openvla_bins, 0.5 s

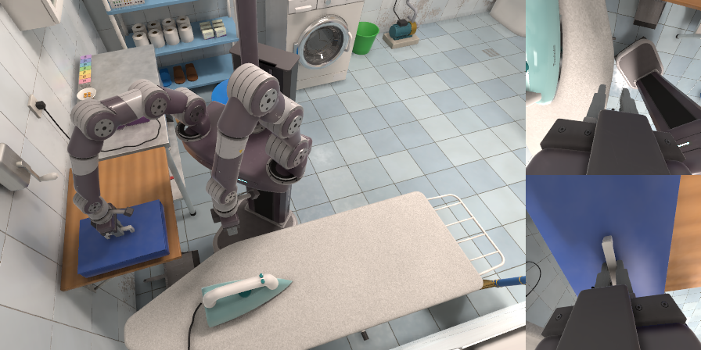R -523 202 1126, 3 55 83, -28 -79 54, 13. L -100 163 980, 3 57 82, -29 -78 55, 28. Base. Camera 1118, -2 -57 -82

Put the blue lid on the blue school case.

128 131 133 124 127 129 0 128 128 128 128 128 128 76 128 128 128
